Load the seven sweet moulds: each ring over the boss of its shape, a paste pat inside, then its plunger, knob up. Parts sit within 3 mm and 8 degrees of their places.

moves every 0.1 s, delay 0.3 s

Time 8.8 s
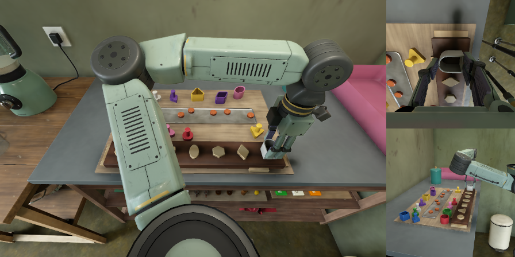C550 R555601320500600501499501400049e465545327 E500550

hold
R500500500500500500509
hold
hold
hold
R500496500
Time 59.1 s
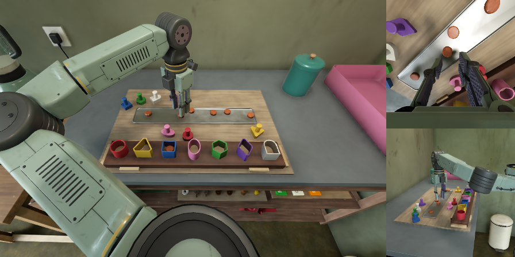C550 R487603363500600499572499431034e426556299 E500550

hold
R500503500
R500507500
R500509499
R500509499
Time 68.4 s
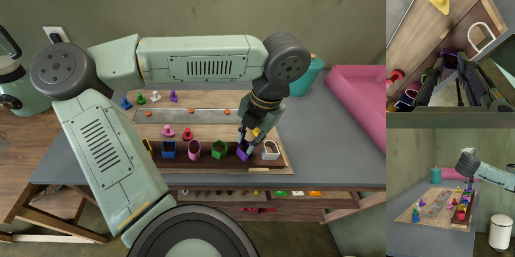C550 R537596322500600500570500428028e447543316 E500550

R520499553
R520501555
R521504556
R518511550
R515522542
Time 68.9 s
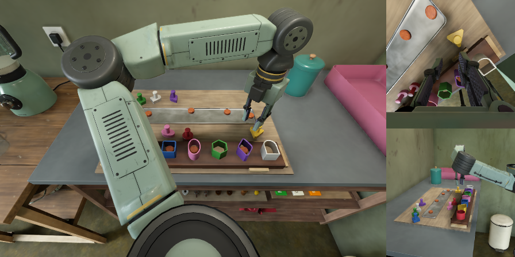C550 R546593345500600499570499428034e459543323 E500550

R510526528
R506525515
R503517505502500500500
R501508501
hold
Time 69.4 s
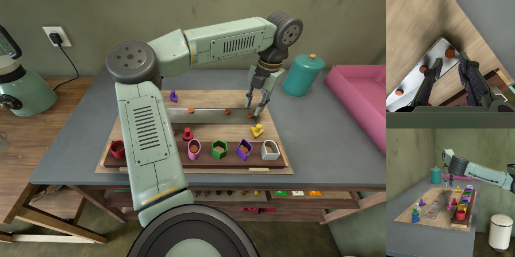C550 R553603363500600499570499428034e469549330 E500550

hold
R500504500
R500507500
R499509500
R499509500
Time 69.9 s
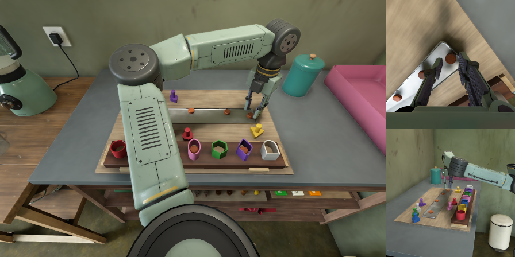C550 R553606364500600500570500428034e469550330 E500550

R500507500
R500504500
R500502500
hold
hold
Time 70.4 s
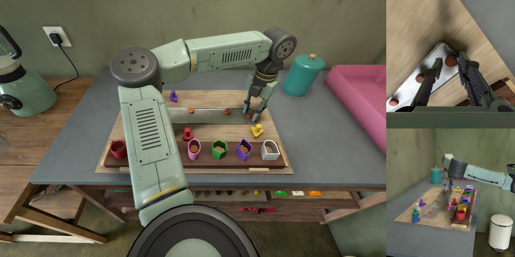C550 R553609364500600500570500428034e469552330 E500550

R501500500500500500491
hold
hold
hold
R499495500
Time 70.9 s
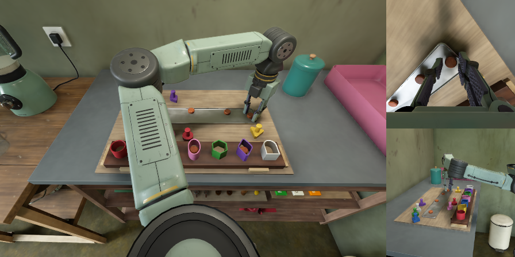C550 R553610364500600500570500428027e469552331 E500550

R500488500
R500478497
R501469492
R501468482
R502471469e495487493
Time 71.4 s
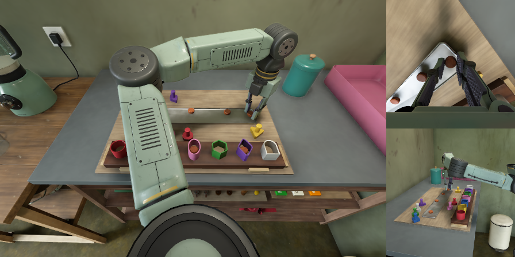C550 R553605363500600500570500428025e469550330 E500550

R502482460
R502492453
R502499451
R502501449
R502500453e497500499
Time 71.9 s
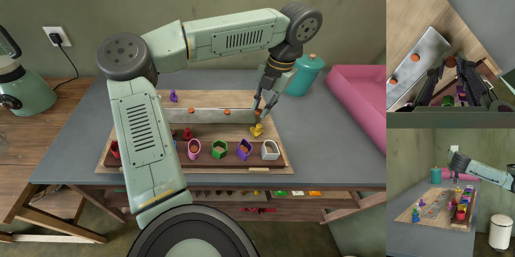C550 R554593347500600501570501428025e466543326 E500550

R503500454e501510505
R503502464e502509505
R502504475e502505503
R501507486
R500510495
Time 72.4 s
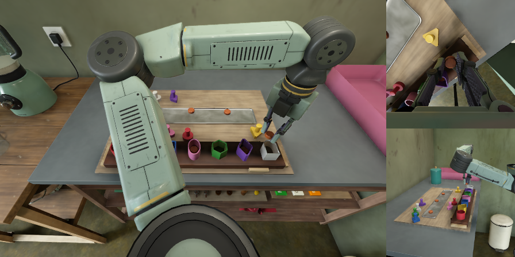C550 R555593324500600501570501428025e465543326 E500550

R500510499
R500505500
hold
hold
R500500501500500500503
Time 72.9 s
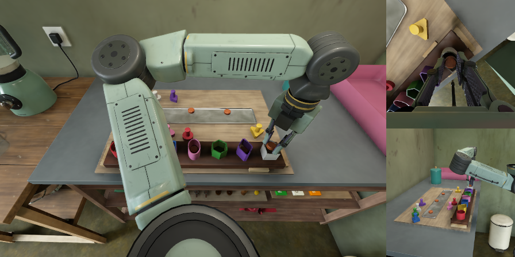C550 R555597320500600500570500428025e466545327 E500550

hold
R498497503
R496491508
R492487517
R487487527
